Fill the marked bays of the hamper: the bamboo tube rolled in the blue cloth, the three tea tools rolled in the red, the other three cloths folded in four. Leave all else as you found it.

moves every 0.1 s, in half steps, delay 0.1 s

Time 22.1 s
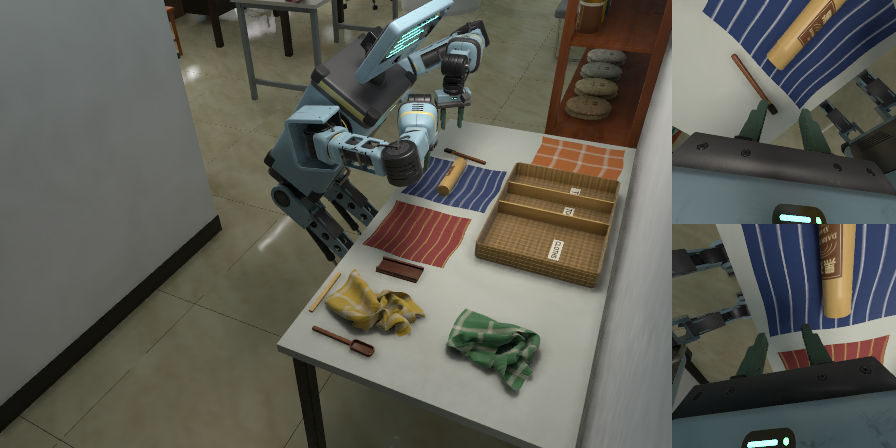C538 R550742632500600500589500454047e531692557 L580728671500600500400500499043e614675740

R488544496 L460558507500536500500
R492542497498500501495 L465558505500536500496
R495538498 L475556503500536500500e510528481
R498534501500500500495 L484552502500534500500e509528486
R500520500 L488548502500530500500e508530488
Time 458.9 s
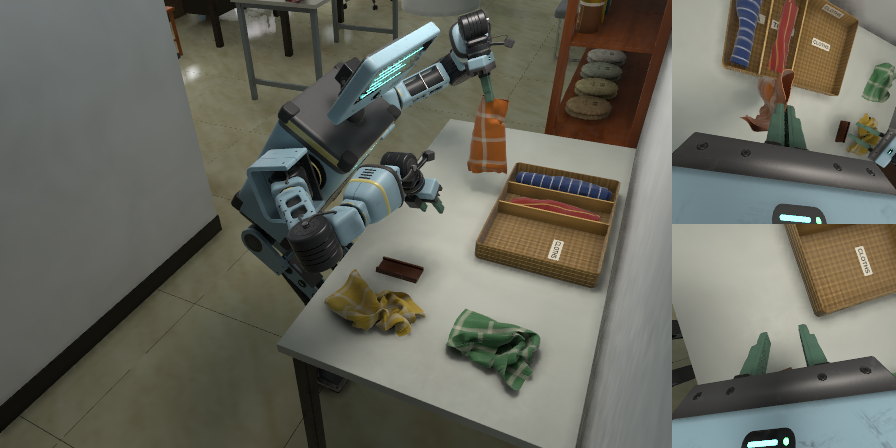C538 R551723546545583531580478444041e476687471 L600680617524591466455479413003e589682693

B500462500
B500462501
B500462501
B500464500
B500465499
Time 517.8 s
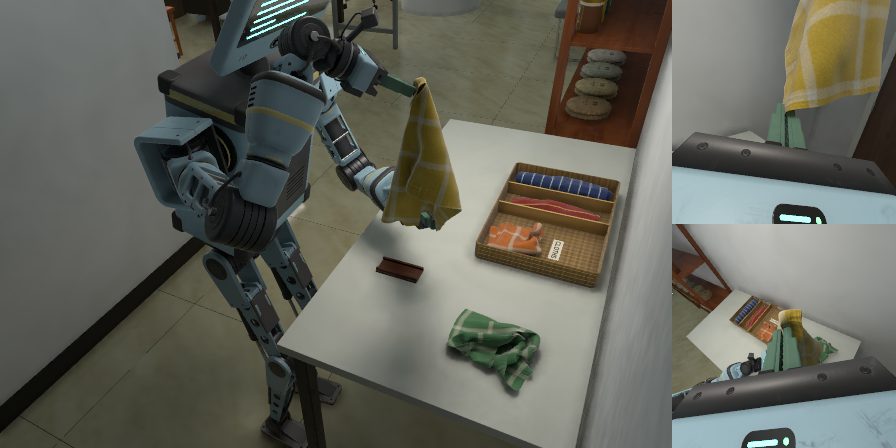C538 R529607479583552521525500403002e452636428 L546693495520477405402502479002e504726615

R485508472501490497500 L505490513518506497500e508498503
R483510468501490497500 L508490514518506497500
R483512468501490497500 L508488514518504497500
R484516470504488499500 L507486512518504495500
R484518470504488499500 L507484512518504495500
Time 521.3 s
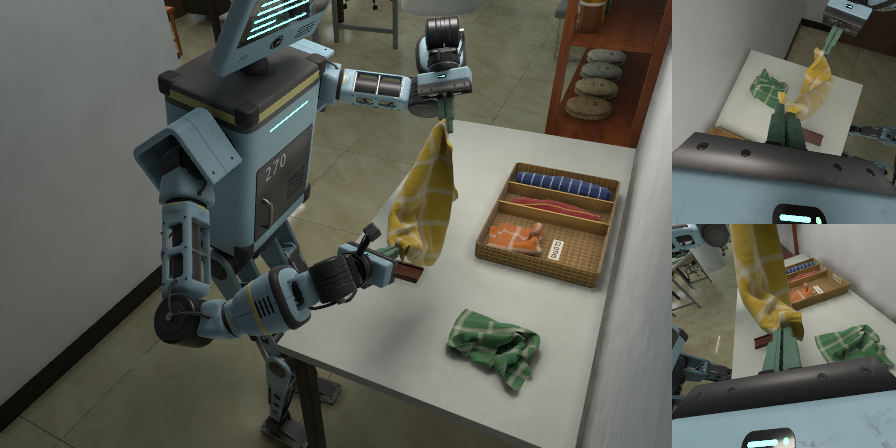C538 R520691468554537576581501442002e418696431 L552645514498579438406521529002e553660599

R511532522502490499500 L496480500518504497500e501446487
R510528520501490497500 L496480500518504495500e499448487
R510528520501490497500 L497482499518504495500e499450486
R509526522501490497500 L497482497516506498500e496450484
R510524520501490497500 L495482498516506498500e493450483
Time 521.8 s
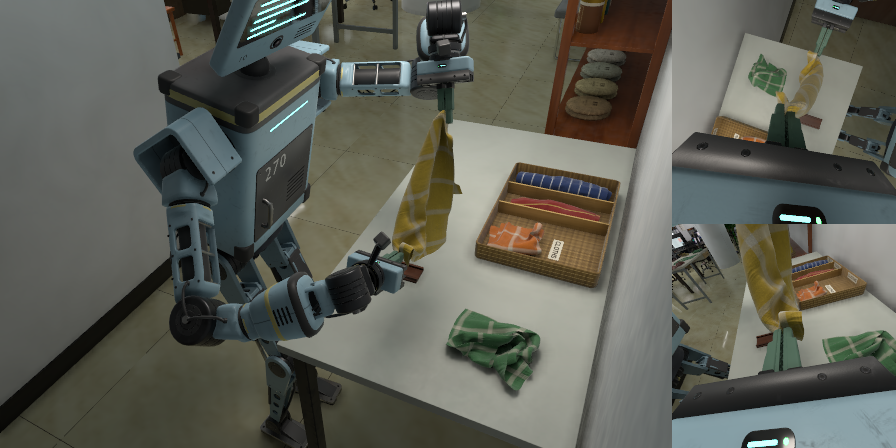C538 R523699474547535581586500449002e423700435 L551640514498588452409518536002e553646595

R509520518501490497512 L495482498516504496500e492454484
R505514513 L497490499512502498500e495472491
R502506506500498500500 Le498490494
hold
R500498500500500500513
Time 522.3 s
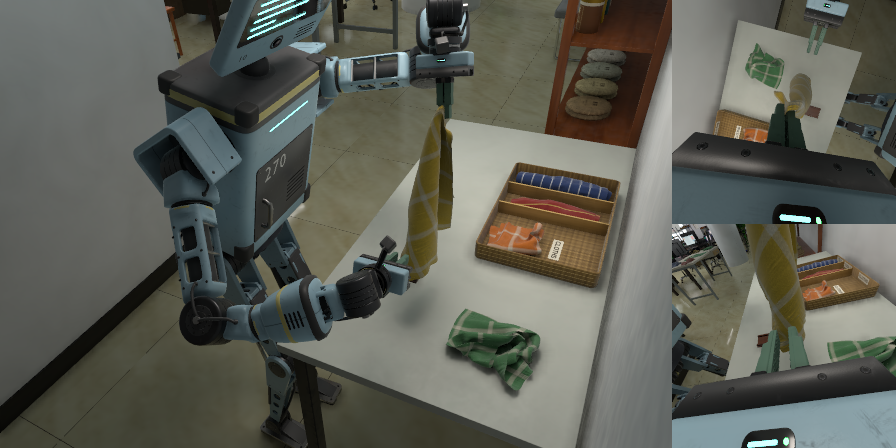C538 R524702476544534583589500454014e426702436 L550638514499592460410516540002e552639593

hold
hold
hold
R499500498500500500513
hold
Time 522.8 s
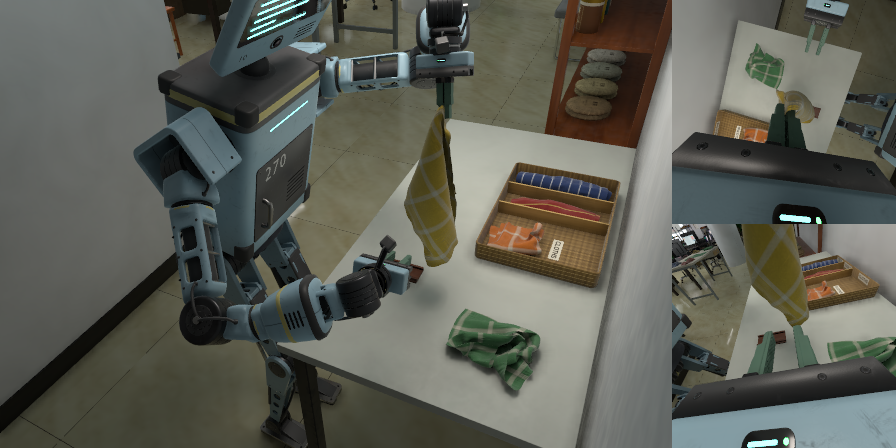C538 R524701476544534583589500454040e426702436 L550638514499592460410516540002e552639593

hold
hold
hold
hold
hold
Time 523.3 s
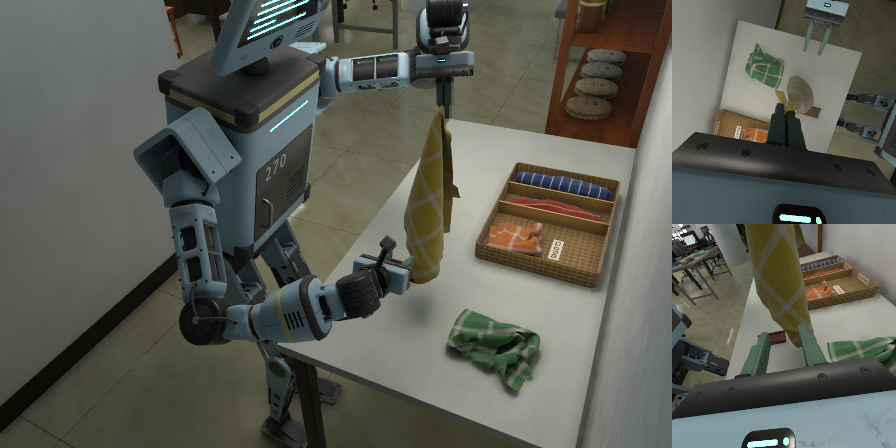C538 R524701476544534583589500454040e426702436 L550638514499592460410516540002e552639593

hold
hold
hold
hold
hold
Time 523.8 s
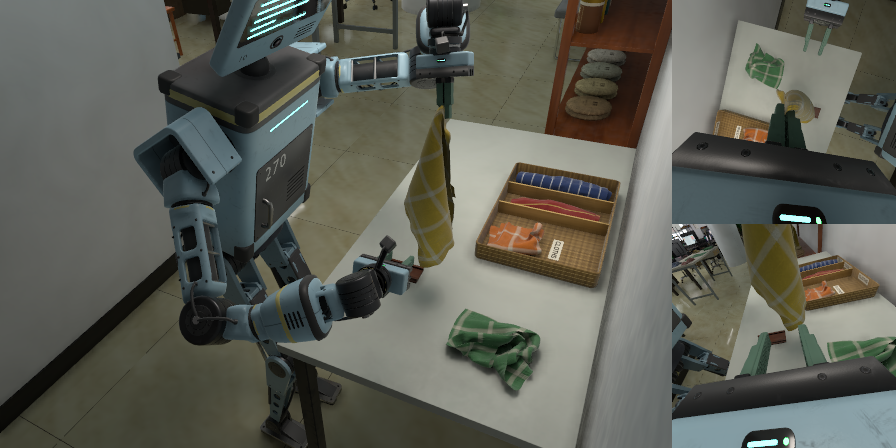C538 R524701476544534583589500454040e426702436 L550638514499592460410516540002e552639593

hold
hold
hold
hold
hold
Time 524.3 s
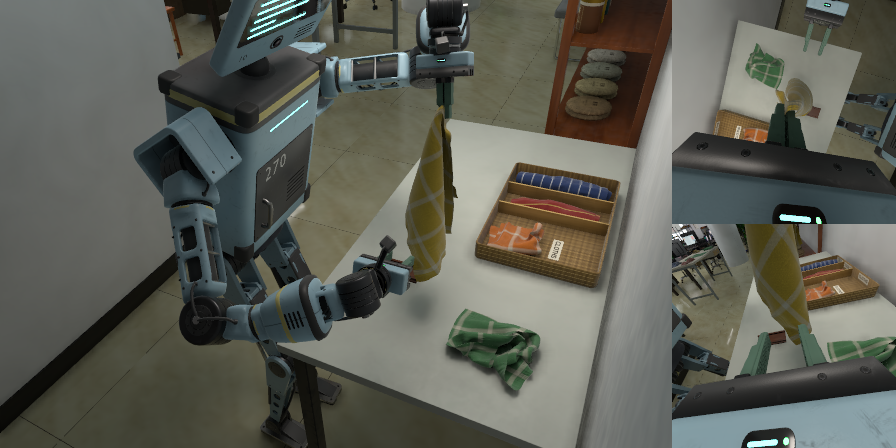C538 R524701476544534583589500454040e426702436 L550638514499592460410516540002e552639593

hold
hold
hold
hold
hold
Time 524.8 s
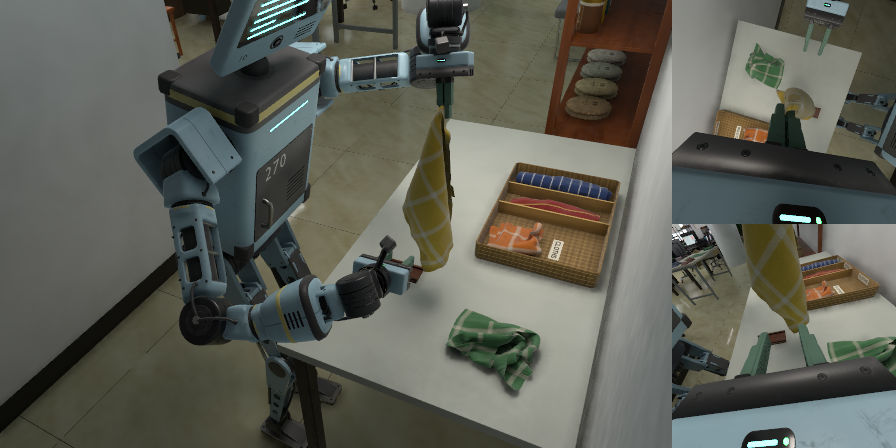C538 R524701476544534583589500454040e426702436 L550638514499592460410516540002e552639593

hold
hold
hold
hold
hold
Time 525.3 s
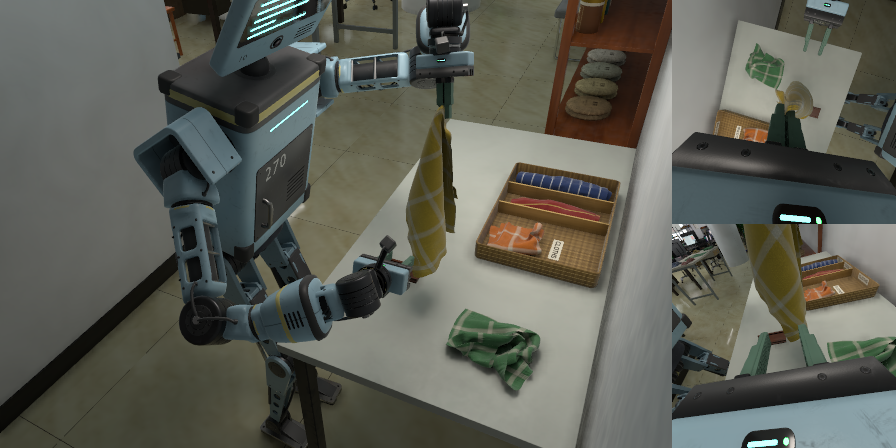C538 R524701476544534583589500454040e426702436 L550638514499592460410516540002e552639593

hold
hold
hold
hold
hold
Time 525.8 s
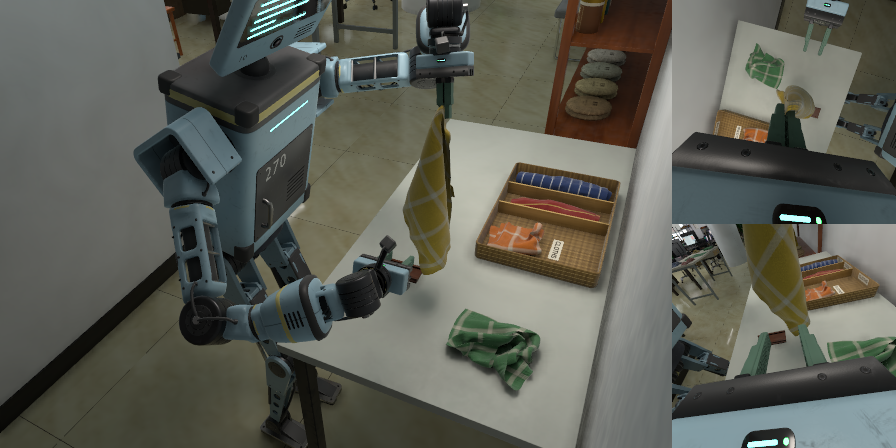C538 R524701476544534583589500454040e426702436 L550638514499592460410516540002e552639593

hold
hold
hold
hold
hold
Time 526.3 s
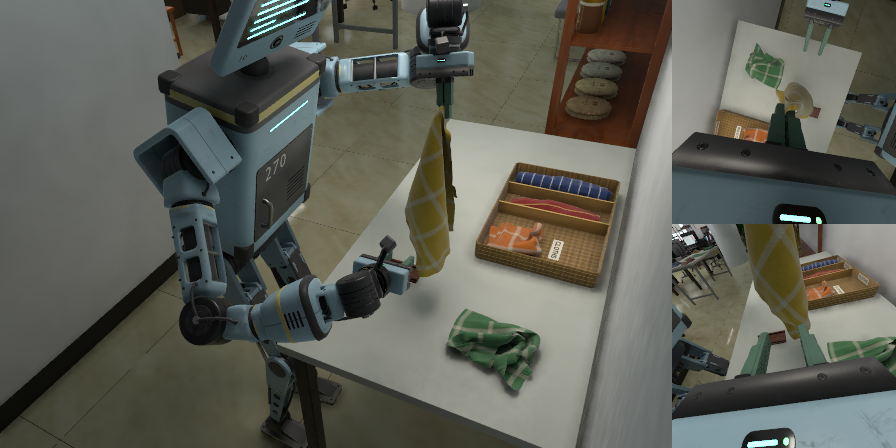C538 R524701476544534583589500454040e426702436 L550638514499592460410516540002e552639593

hold
hold
hold
hold
hold
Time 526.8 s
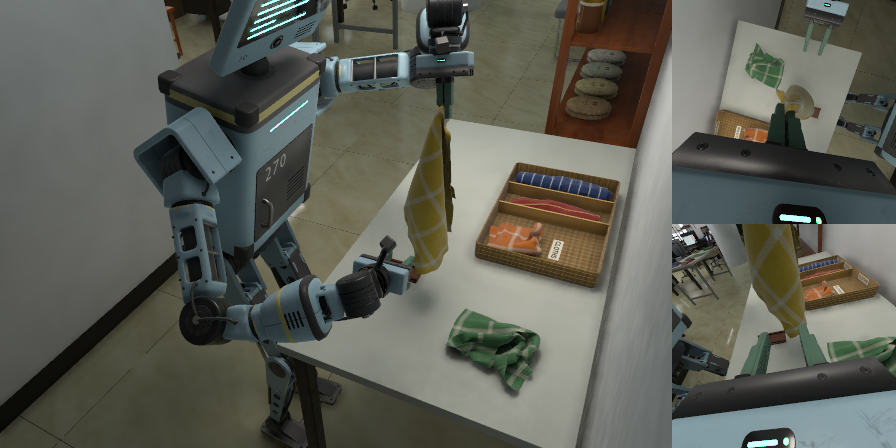C538 R524701476544534583589500454040e426702436 L550638514499592460410516540002e552639593

hold
hold
hold
hold
hold
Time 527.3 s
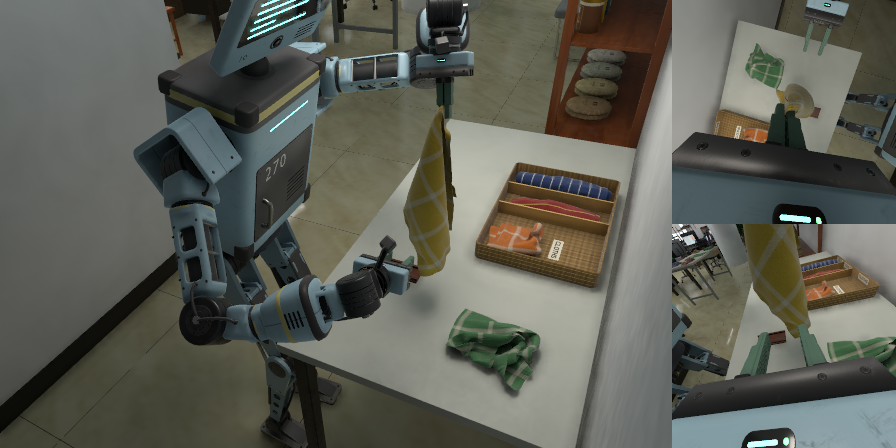C538 R524701476544534583589500454040e426702436 L550638514499592460410516540002e552639593

hold
hold
R503500503 L498500501500512494500e502492510
R508500505 L496500501499526487500e501482519
R509500507502500499500 L497498503499530486500e501478523
R508498505 L495496504499530486500e500476522
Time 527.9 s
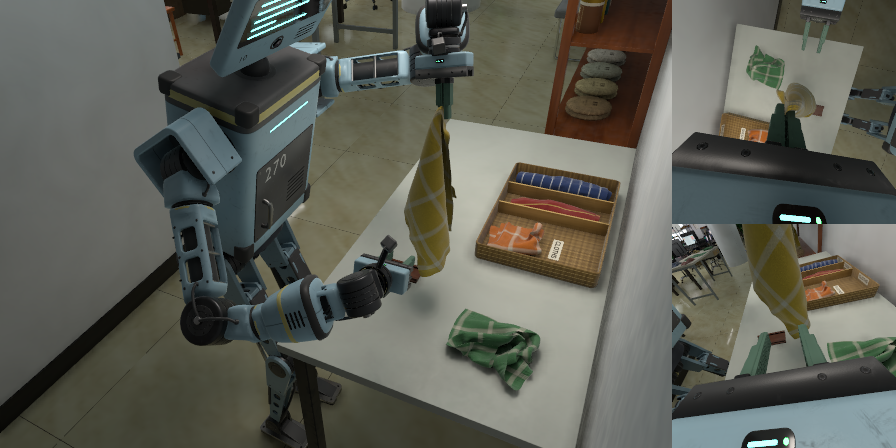C538 R525701477544534583589500454040e427702437 L550638514499591460416522550002e552636596

R507502506502500499500 L496502501499530487500e500478517
R508498505502500499500 L496498501499530487500e498478518
R508498505502500499500 L497498503501530485500
R508498505502500499500 L495498504501530485500
R508500505 L494502502501530487500
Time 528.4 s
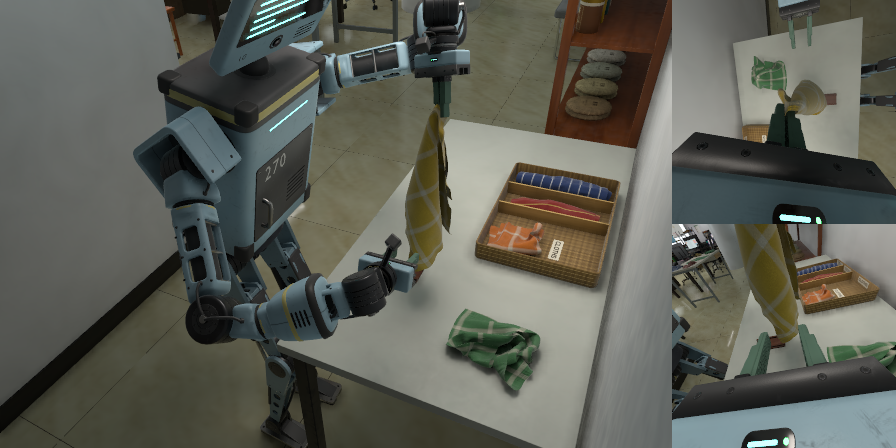C538 R527701478544532584589500454040e429703438 L549637515500591459437532571002e552632600

R508498505502500499500 L496498501499530487500
R508498505 L496498501499530486500
R508500505502500499500 L494500502499530486500
R508498505502500499500 L494498502501530485500
R508500505502500499500 L497498503501530485500
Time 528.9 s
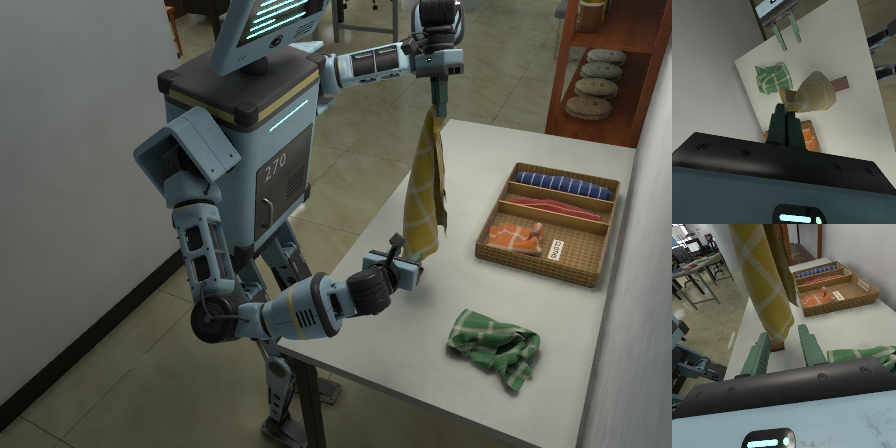C538 R529701480544530585589500454040e431703439 L548637515501591459463539585002e552633600

R508500505502500499500 L496498501501530485500
R508500505502500499500 L496500501499528487500
R508498505 L494498502499530487500
R508498505502500499500 L494498502499530486500e500496506
R508500505 L496500501501530485500
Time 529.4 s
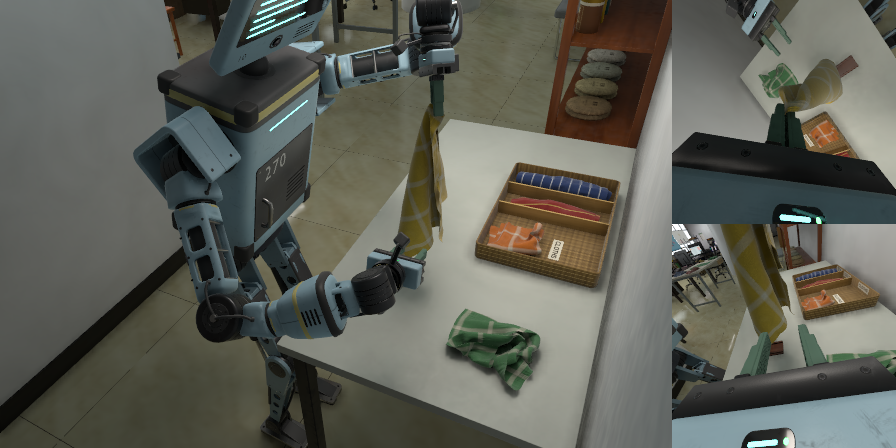C538 R532701481544529585589500454040e434704440 L546637516501591458493542591002e552633600

R508500505502500499500 L497500503501530485500
R508498505 L494498502499530487500e500492506
R508498505501500497500 L494498502499530487500e499482515
R507498506501500497500 L495498504501530485500
R507498506502500499500 L497498503499528486500
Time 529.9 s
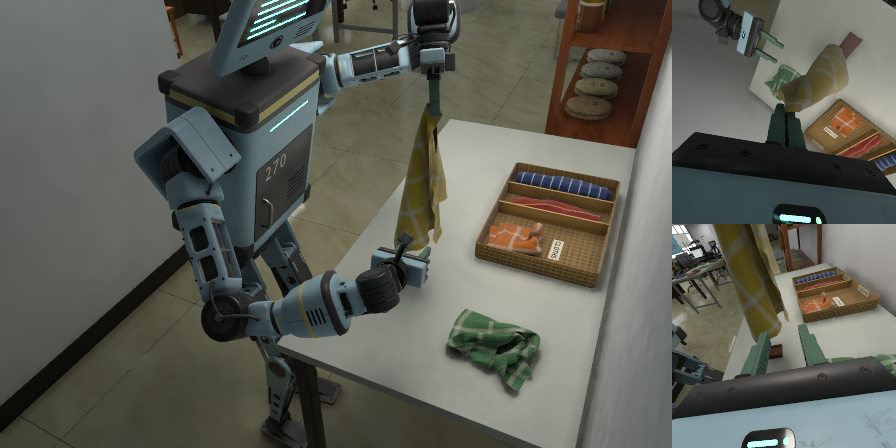C538 R534701483544527585589500454040e436705441 L545637516501591458524541588002e552631602

L498500501499516492500
R503502501
hold
hold
hold
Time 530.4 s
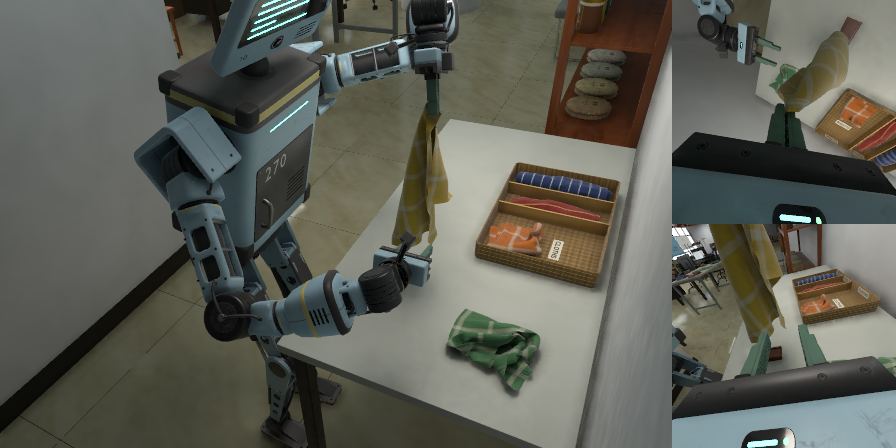C538 R535700483544526586589500454040e436705442 L545636516502590457534540585002e552631603

L500500500500502500500
hold
hold
hold
hold
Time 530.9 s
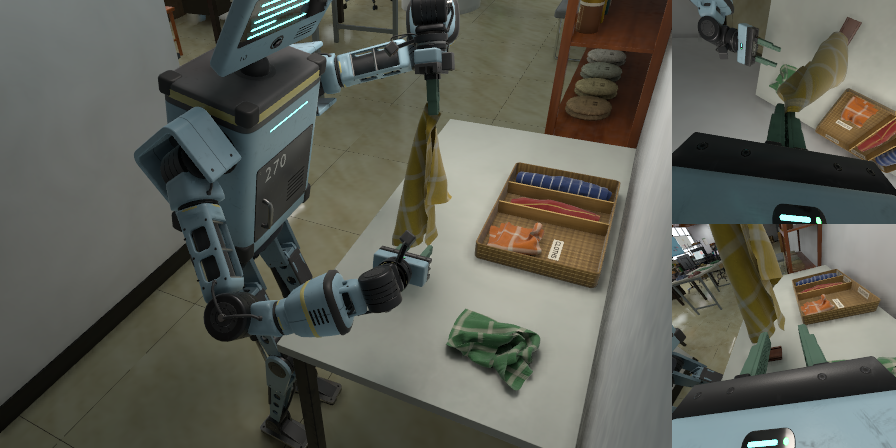C538 R535700483545526586589500454040e436705442 L545636516502590457535540585002e552631603

hold
hold
hold
hold
hold
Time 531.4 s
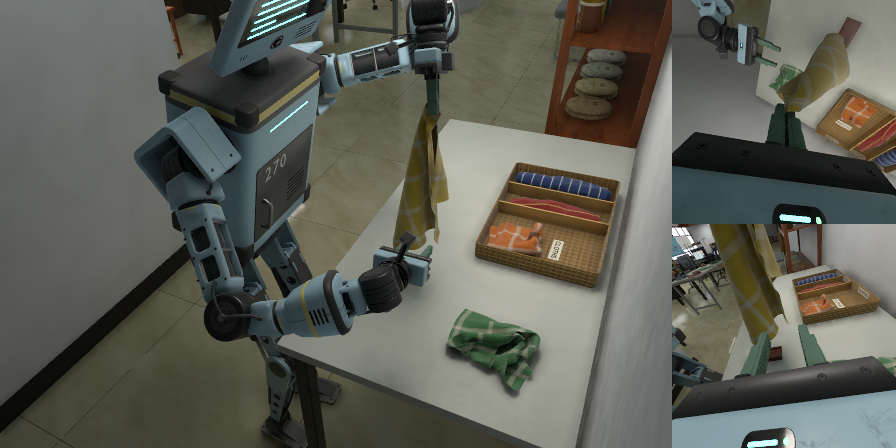C538 R535700483545526586589500454040e436705442 L545636516502590457535540585002e552631603

hold
hold
hold
hold
hold
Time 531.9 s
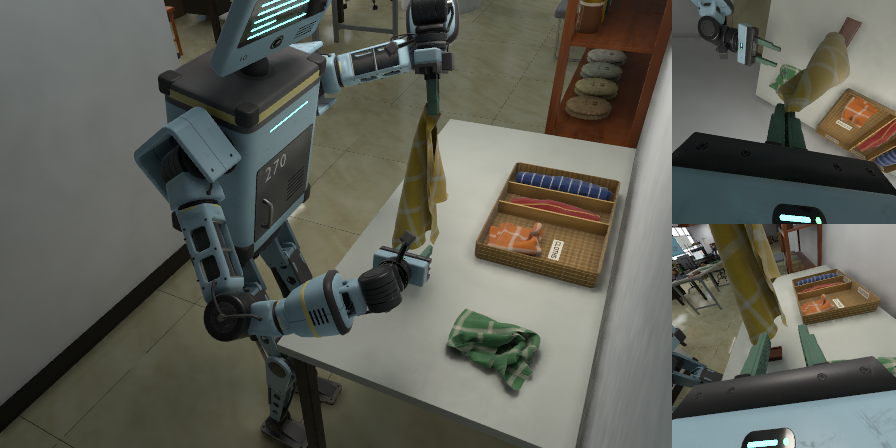C538 R535700483545526586589500454040e436705442 L545636516502590457535540585002e552631603

hold
hold
hold
hold
hold
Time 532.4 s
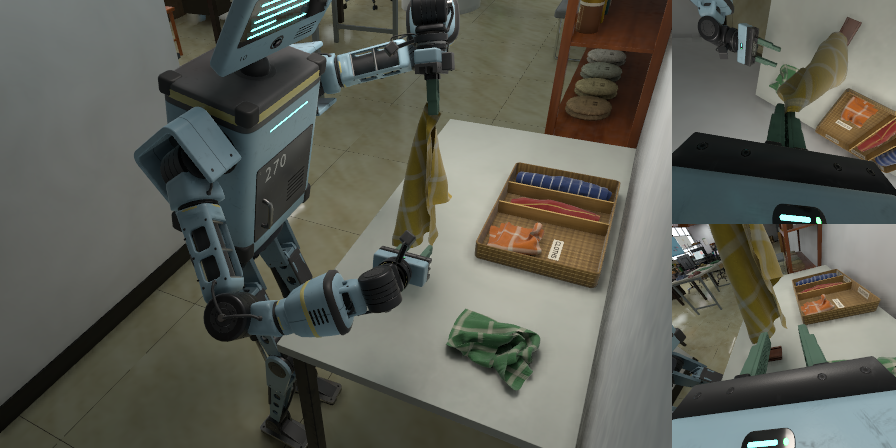C538 R535700483545526586589500454040e436705442 L545636516502590457535540585002e552631603

hold
hold
hold
hold
hold
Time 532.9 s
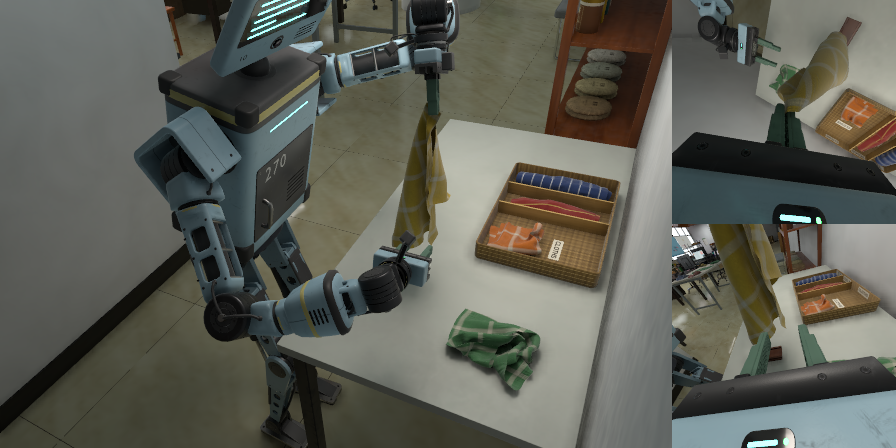C538 R535700483545526586589500454040e436705442 L545636516502590457535540585002e552631603

hold
hold
hold
hold
hold
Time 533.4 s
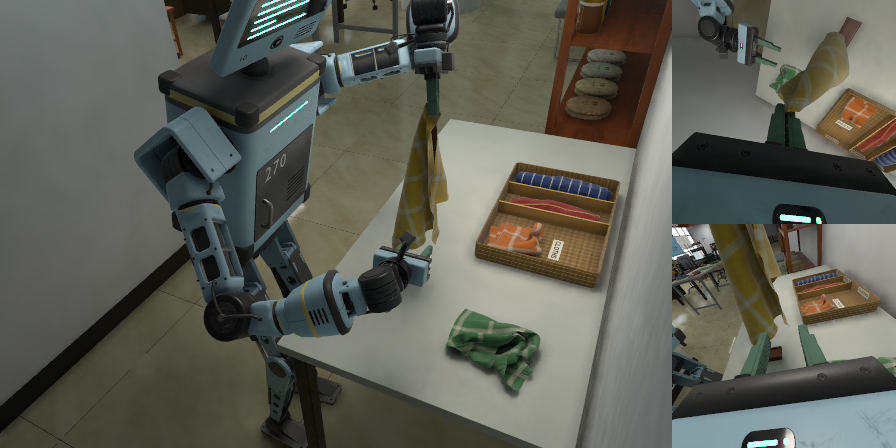C538 R535700483545526586589500454040e436705442 L545636516502590457535540585002e552631603

hold
hold
R511492511
R519486521500500500497
R523484525
R521484526500500500496
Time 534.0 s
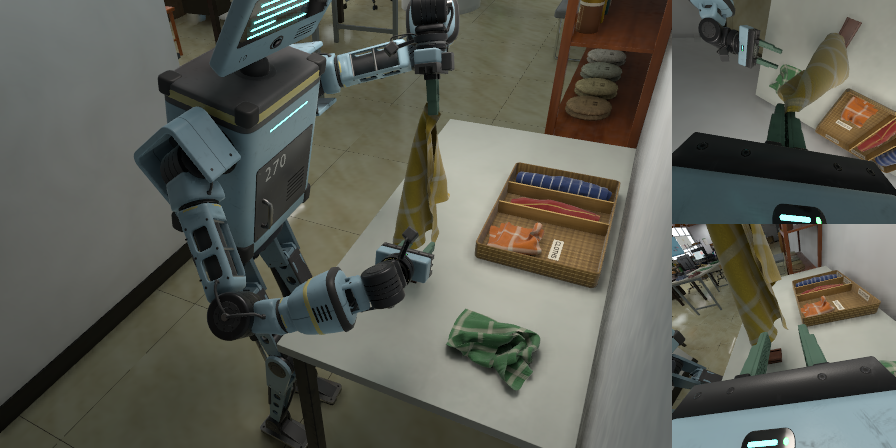C538 R537699486544526586589500454037e440704443 L545636516502590457535539585002e552631603

R521482526
R521484526
R523484525
R523484525500500500497
R522484524
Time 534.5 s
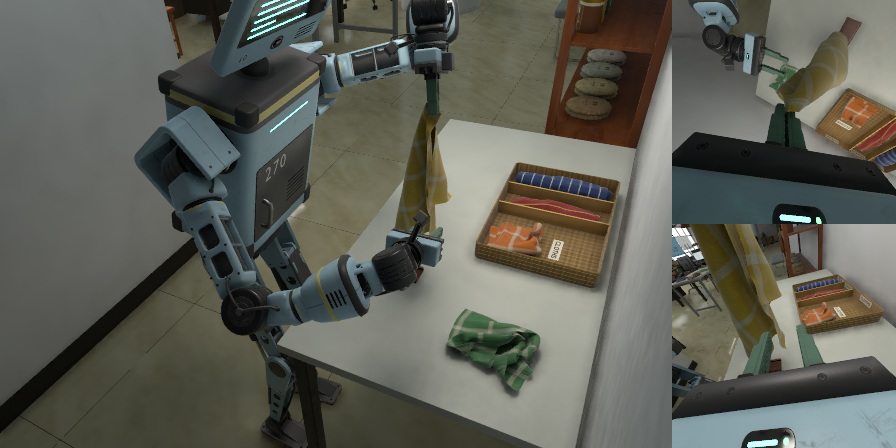C538 R543694493544526586589500454032e447703445 L545636516502590457535539585002e552631603

R519484522
R512490515
hold
hold
hold
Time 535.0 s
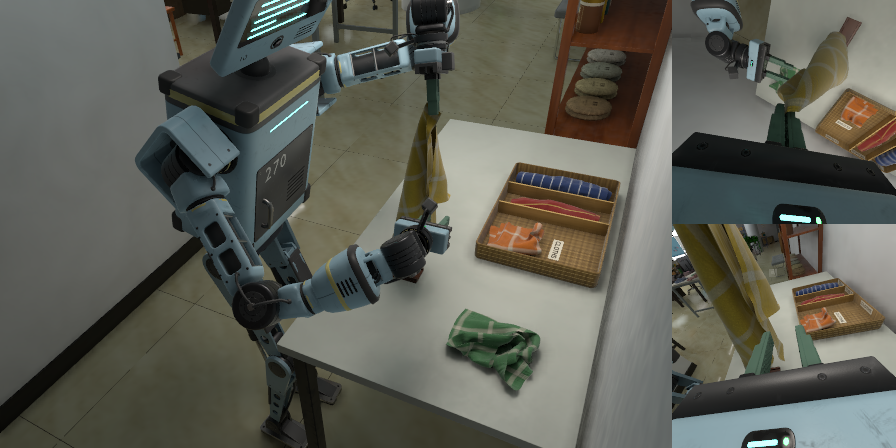C538 R547692497544526586589500454032e450702447 L545636517502590457535540585002e552631603

hold
hold
hold
hold
hold
R499510498504498499500
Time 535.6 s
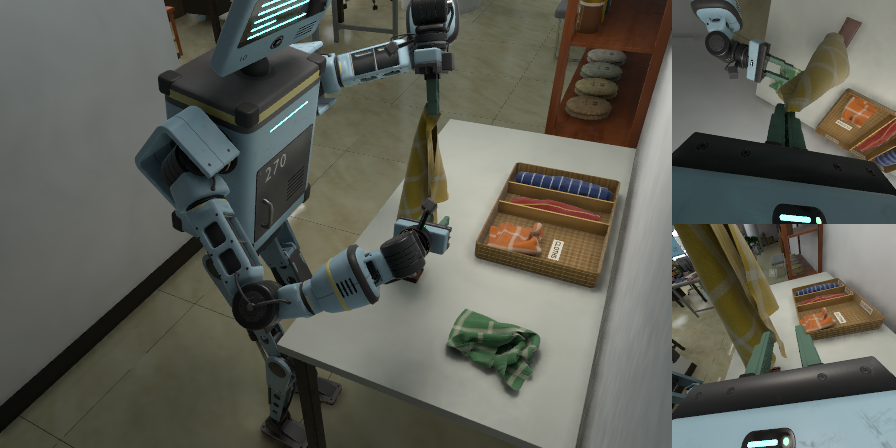C538 R546692497544526586589500454032e450702447 L545636516502590457535540585002e552631603

R496522495506496498500
R494530496506494498500
R494532496507494495503e492510507
R495540498507494497500
R494544500506494498500
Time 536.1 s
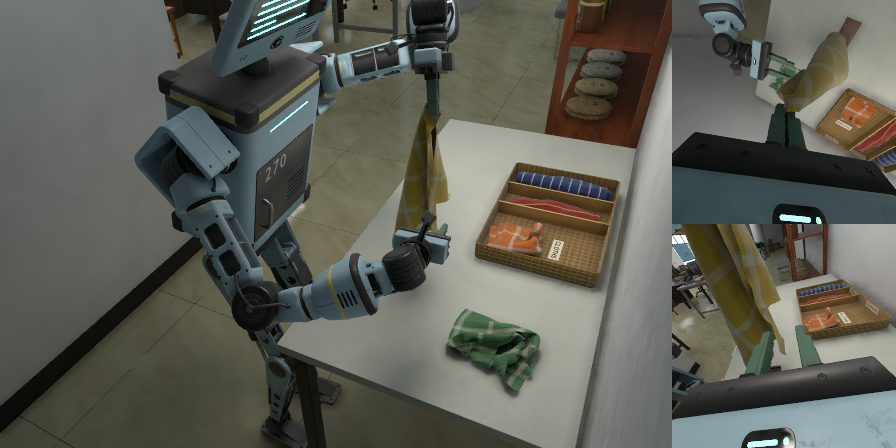C538 R545698496541520589591500458035e448705449 L545636517502590457535540585002e552631603

R493546505506494498500
R496544506507494497500
R497540508507494497500
R498536511506494498500
R500528511505494496500
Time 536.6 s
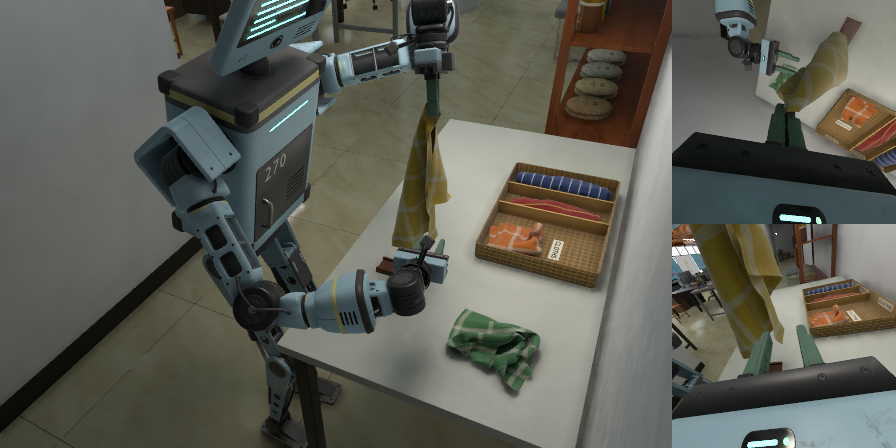C538 R544710497536514592593500463035e448710454 L545636516502590457535540585002e552631603

R500522511505494496500
R500514506504496499500
hold
hold
hold
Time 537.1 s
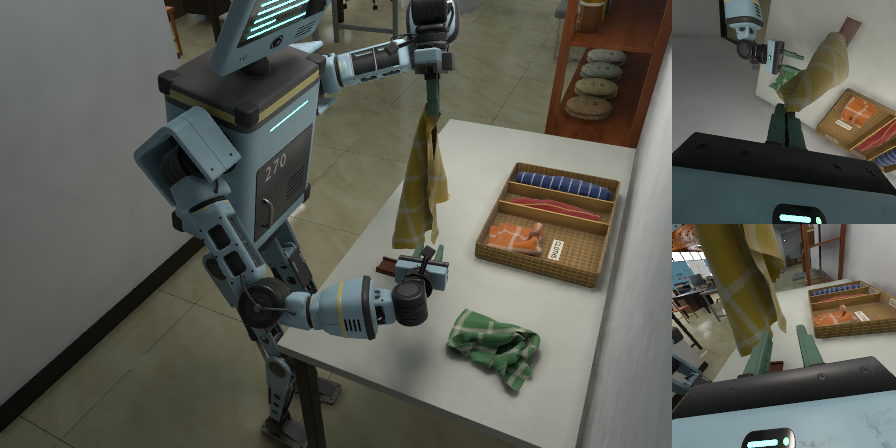C538 R544714499533510594594500467035e450711457 L545636516502590457535540585002e552631603

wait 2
R505502513
R508504527500500500497
R512504536
R511504534
R511504534
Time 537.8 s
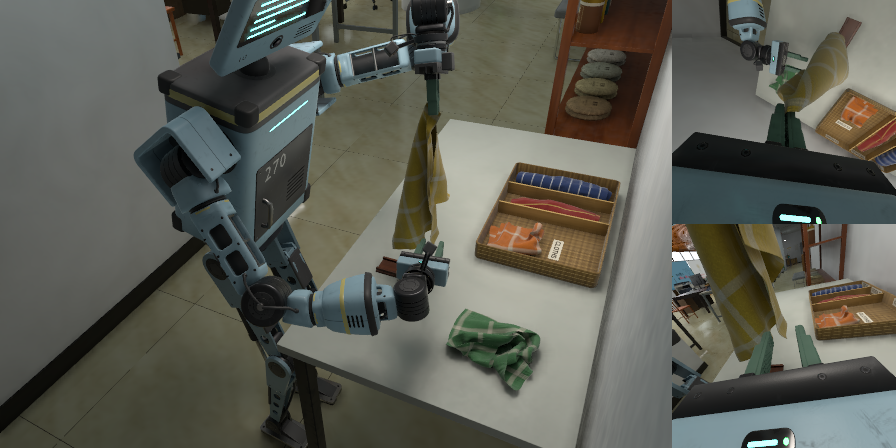C538 R546714505533510594594500467032e452712460 L545636517502590457535540585002e552631603

R510504532500500500496
R510504532
R510502531
R506502521
hold
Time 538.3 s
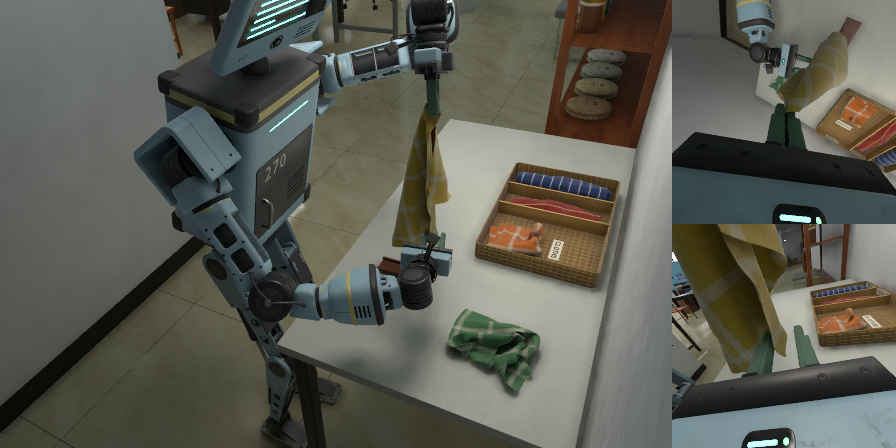C538 R548715513533510594594500467028e454713464 L545636517502590457535540585002e552631603

hold
R499500498500500500492
hold
hold
hold
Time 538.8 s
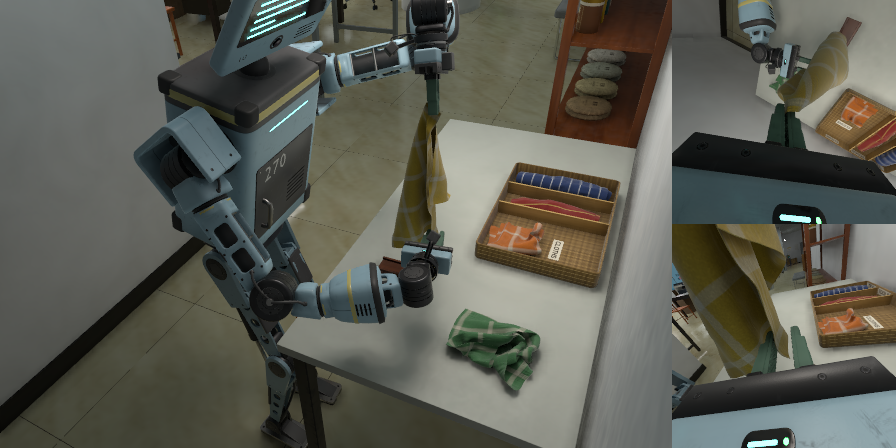C538 R548715513533510594594500467020e454713464 L545636516502590457535540585002e552631603

R500500500500500500492
hold
R500500500500500500488
hold
hold
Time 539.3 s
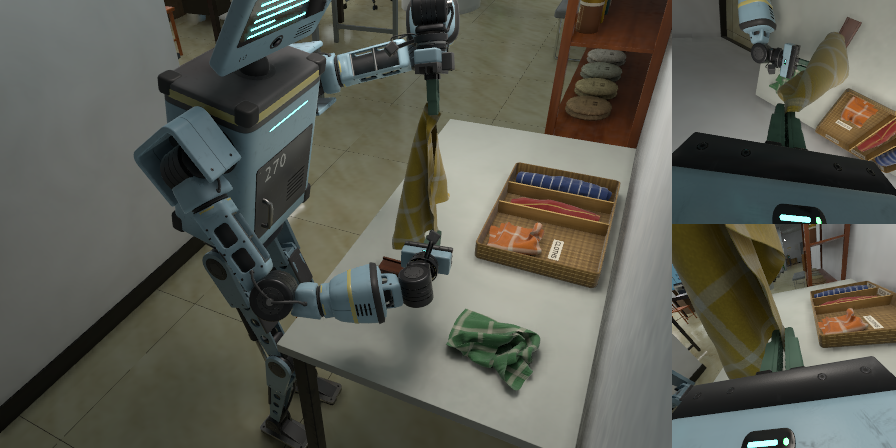C538 R548715513533510594594500467002e454713464 L545636516502590457535540585002e552631603

hold
hold
hold
hold
hold
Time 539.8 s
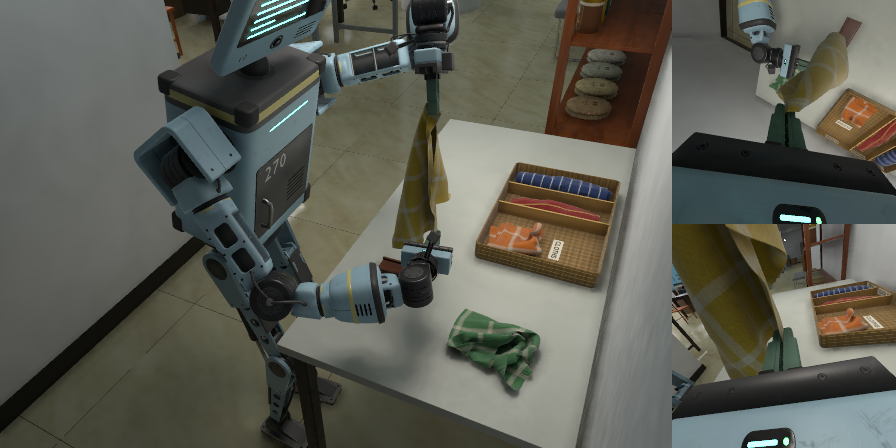C538 R548715513533510594594500467002e454713464 L545636516502590457535540585002e552631603

hold
hold
hold
R491494488496500501500 L497496499501496504500
R484490474491502504500e483490466 L495494498500492506500
R478486466489502504500 L495492498500490506500
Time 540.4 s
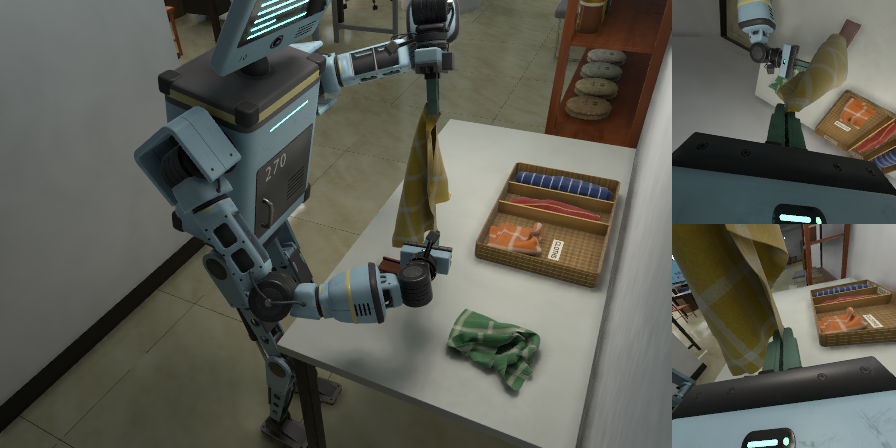C538 R547714511534514593594500466002e452712460 L544636516501591458532540586002e552631602

R476486466489500504500 L495494498501490508500
R475488469490500506500 L495494498501490508500
R476488466490500506500 L495494498501490508500
R475486464489500504500 L494494496501488508500
R475484463489500504500 L494496496500488511500
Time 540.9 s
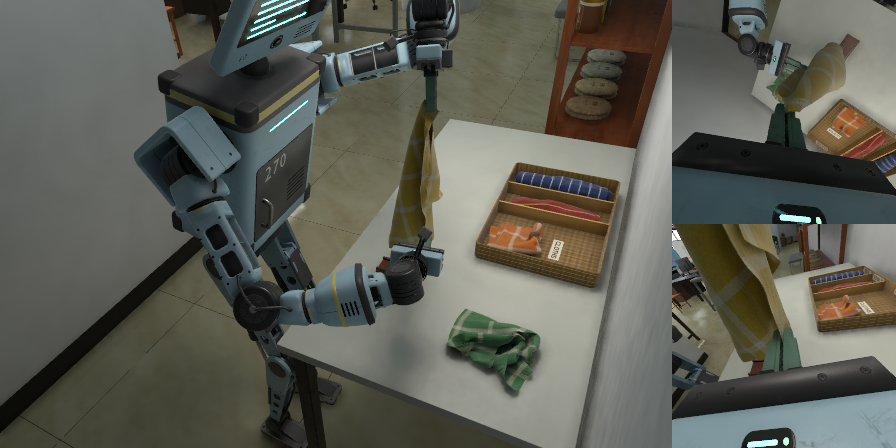C538 R540711502533525591594501465002e447708451 L543634516498591458520541589002e551629601

R472484461487502505500 L494498496500488511500
R471486460487502505500 L495500498500488511500
R471484458485500506500 L492500497502486510500
R470484456486500508500 L492502497501486513500
R467484455484502508500 L492506495501484513500
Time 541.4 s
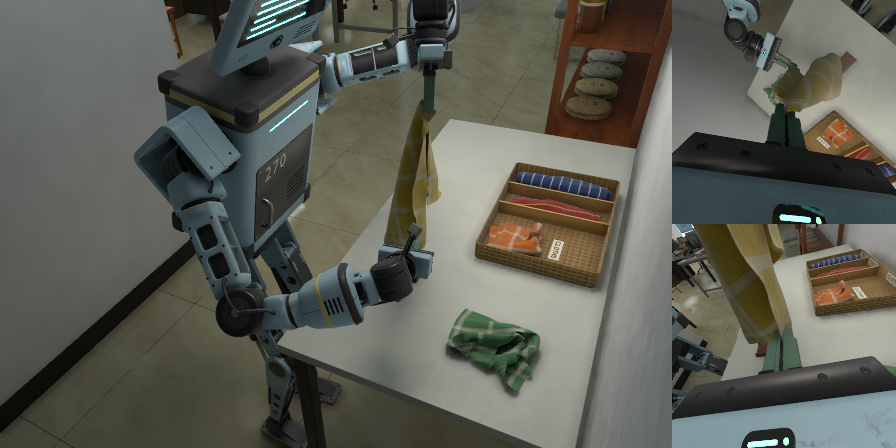C538 R533706491533538587593502464002e440703442 L541634515494591458505542591002e551630600

R467484455483502507500 L494508496501484513500
R467482455483500507500 L492510497501484513500
R467484453482500509500 L492512495501482514500
R466484451482502509500 L492516495501482514500
R464482452479502508500e474460465 L492518495501482514500
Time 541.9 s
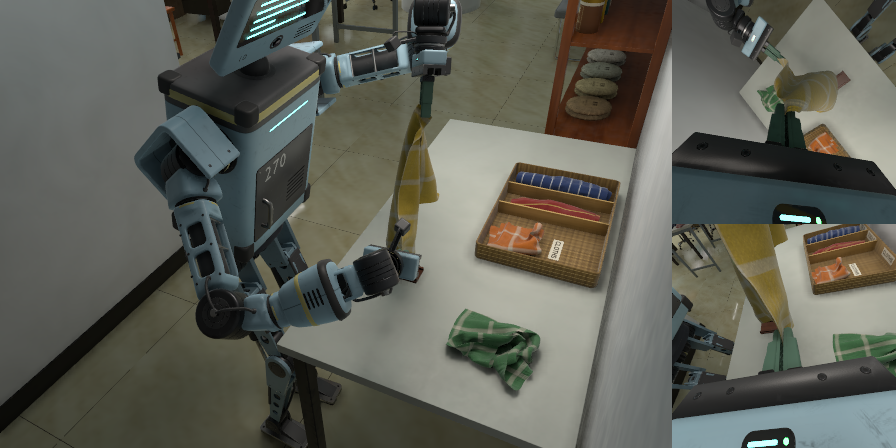C538 R524702478531554579593502462002e434695433 L539637513489590458485540590002e552632599

R464484452479502508500 L490522495502482516500e504510509
R465484454479502508500 L490524495502480516500
R465486454480502510500 L492528495499480515500
R465484454480502510500 L490530495499480515500
R466488457480500510500 L490534495502480516500
